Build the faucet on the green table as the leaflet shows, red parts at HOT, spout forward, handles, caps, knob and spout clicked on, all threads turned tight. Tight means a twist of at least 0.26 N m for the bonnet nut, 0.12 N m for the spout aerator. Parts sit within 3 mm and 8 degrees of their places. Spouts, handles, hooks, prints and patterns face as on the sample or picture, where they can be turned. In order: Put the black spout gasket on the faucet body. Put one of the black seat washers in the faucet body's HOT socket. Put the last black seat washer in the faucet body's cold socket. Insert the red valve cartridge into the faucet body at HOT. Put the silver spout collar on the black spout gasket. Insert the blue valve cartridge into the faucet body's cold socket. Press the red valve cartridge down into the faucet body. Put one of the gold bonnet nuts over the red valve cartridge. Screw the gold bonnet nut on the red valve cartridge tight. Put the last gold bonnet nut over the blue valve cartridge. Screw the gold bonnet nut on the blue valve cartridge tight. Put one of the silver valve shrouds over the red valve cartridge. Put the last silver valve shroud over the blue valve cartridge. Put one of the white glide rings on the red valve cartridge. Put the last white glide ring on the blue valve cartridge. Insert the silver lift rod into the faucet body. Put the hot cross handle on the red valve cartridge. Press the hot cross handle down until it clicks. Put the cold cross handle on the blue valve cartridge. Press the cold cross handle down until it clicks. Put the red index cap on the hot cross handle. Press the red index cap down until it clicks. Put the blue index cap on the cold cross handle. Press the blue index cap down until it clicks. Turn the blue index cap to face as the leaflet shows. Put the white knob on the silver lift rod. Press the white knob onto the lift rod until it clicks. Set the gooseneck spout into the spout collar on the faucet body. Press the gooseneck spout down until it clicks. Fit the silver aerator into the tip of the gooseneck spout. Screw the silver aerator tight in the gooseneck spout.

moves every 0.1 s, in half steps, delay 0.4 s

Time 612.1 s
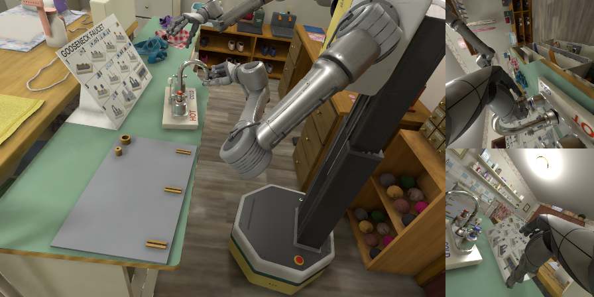C541 R469612554459579454448438441104t509490633i525612635m506613635r489613631e580556608 L502625492413547515483500401014t515471634i517429635m507453580r489457571e530611375

L502500511500444500500t501487497i501508498m500500497r500500497e539558607
L502498511500434500500t501488497m500500497r500500497e544554627
L503498510500432500500t501487497m500500497r500500497e547544632
L503498510498432501500t501487497i500505499m500500497r500499497e546530631
L502498511498432501500t501488497m500500497r500499497e540514629
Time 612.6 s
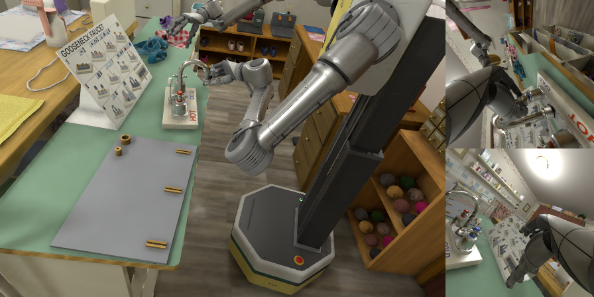C541 R469612554459579454448438441104t509490633i525612635m506613635r489613631e580556608 L501625492412547495506501400010t515470634i517434633m507453576r489457568e534618384

L501496509500430500500t501487497m500500497r500499497
L501496509500432500500t501487497m500500497r500499497
L502496508500454500500t501487496m500499497
Lt501487496r500499499
L504496502501496502500t501487496m500499499r500499499
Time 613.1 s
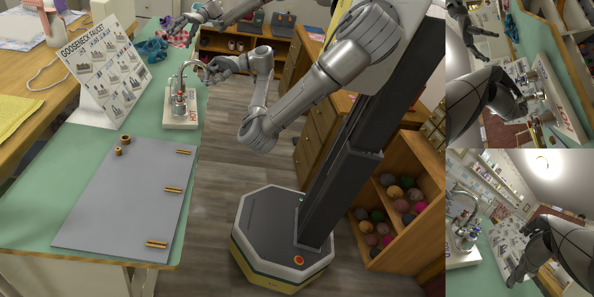C541 R469612554459579454448438441104t509490633i525612635m506613635r489613631e580556608 L500626492431547444563500422010t515470634i517435634m507453571r489455563e545627416

Lt501487496
Lt501487497i501507498
L502498499t500487497
Lt500487497
Lt500487497
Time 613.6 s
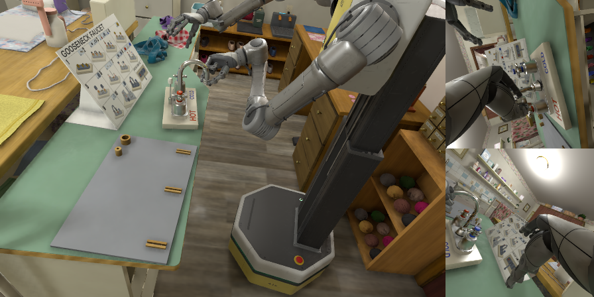C541 R469612554459579454448438441104t509490633i525612635m506613635r489613631e580556608 L501625492449547428582500442011t515470634i517434634m507452568r489454560e550626432

Lt500487497
L501498497t500487497
Lt500487496
Lt500487496
Lt500488497
Lt500488497
L502498499t500493498i501504499
